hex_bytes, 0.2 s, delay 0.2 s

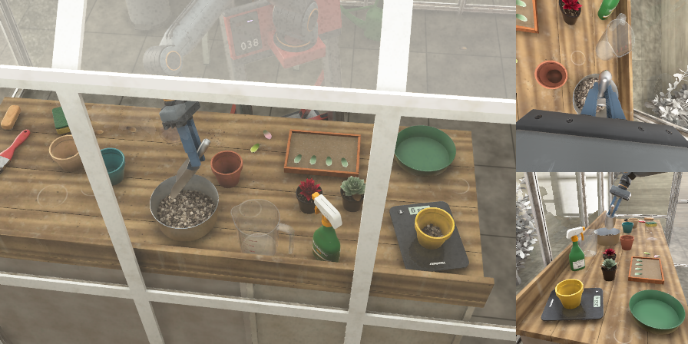R -209 1302 1134, 24 88 -42, -31 -34 -89, 17. Camera 1522, -3 77 64, 100 4 0

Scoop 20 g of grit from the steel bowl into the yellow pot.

68886C86284E94F9BFFFF
